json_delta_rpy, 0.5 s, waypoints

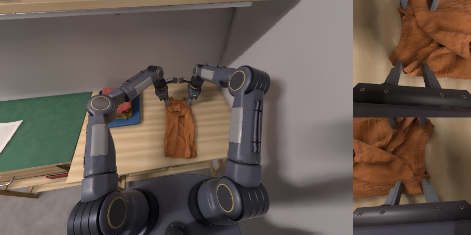R 613 -150 819, 0 24 -97, 100 -8 -2, 43. L 624 -22 818, -3 -24 -97, -100 7 2, 44. Base. Head -7 54. Camera 46 -9 1451, 58 -7 -81, -12 -99 0

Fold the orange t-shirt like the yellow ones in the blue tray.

{"right": {"position": {"x": -3.4, "y": 0.4, "z": -2.9}, "rotation": {"roll": 0.0, "pitch": -0.2, "yaw": 0.0}, "grip": 0.26}, "left": {"position": {"x": -3.7, "y": 0.9, "z": -1.8}, "rotation": {"roll": 0.1, "pitch": 0.0, "yaw": 0.0}, "grip": 0.27}, "base": {"forward": 0.1, "left": 0.0, "turn_left": 0.0}}
